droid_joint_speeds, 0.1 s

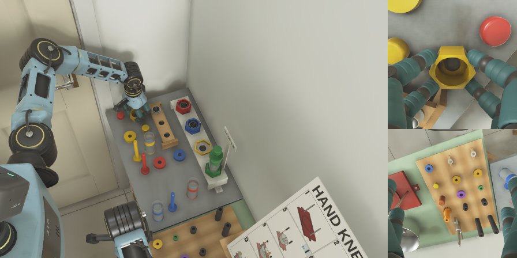R joints 93 13 -82 119 97 -96 17, 284 29 282, 0 0 -100, 0 100 0, 112, tips 19 -66 131, 19 66 131, -19 66 131, -19 -66 131. L joints 84 98 -123 85 -85 51 119, 284 601 26, 1 0 -100, -69 72 0, 29, tips 19 22 131, 19 -23 131, -19 -22 131, -19 22 132. Torso joints 740. Base. Camera 359 -248 1308, 9 51 -85, 100 -8 5

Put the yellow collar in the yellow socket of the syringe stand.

[0.00, 0.00, 0.00, 0.01, 0.00, 0.00, 0.00, 0.00, 0.000, 0.000, 0.000, 0.000, 0.000, 0.000, 0.000, 0.000, 0.000, 0.000, 0.000, 0.000, 0.03, 0.12, 0.13, 0.11, -0.10, 0.15, 0.03, 0.90, -0.003, -0.021, -0.013, 0.000, 0.034, -0.031, 0.000, 0.044, -0.031, 0.000, -0.035, -0.021, 0.000, 0.000, 0.000, 0.00]
